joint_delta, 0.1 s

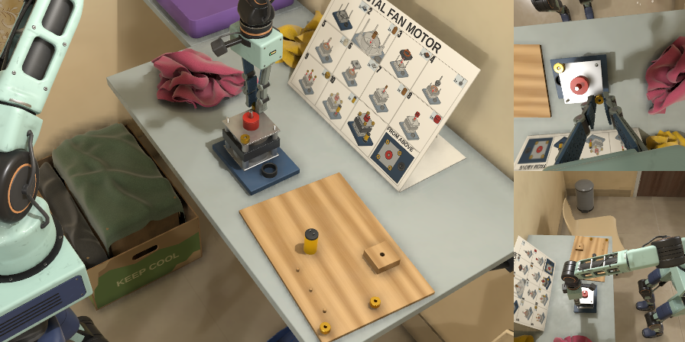R joints -38 55 -41 78 38 61 165, 607 141 121, 0 0 -100, -10 100 0, 18. Torso joints 409. Base. Camera -60 -761 1092, 41 55 -73, 80 -59 0

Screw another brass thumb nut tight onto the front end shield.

R499501499500502500509482 B500500500
